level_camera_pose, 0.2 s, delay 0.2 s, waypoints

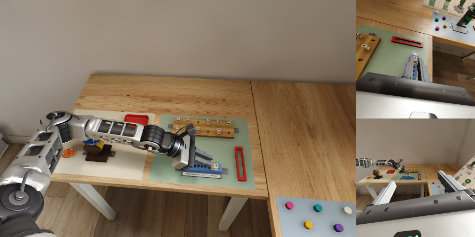R 145 426 -143, 4 7 100, 98 -18 -3, 110. L 80 644 334, 81 58 -8, -10 0 -100, 12. Camera 715, -2 78 62, 100 3 0
R536606214504507600598482497110 L520661334581558492490500400012

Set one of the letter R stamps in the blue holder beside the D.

L520662334582557493491500400000
